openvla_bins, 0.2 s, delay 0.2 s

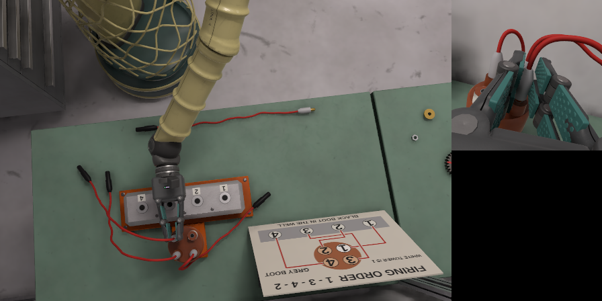R -133 213 964, 12 98 -18, -99 12 -3, 16. Camera 1175, 0 -18 -98

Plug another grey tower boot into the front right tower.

128 128 129 128 128 128 0
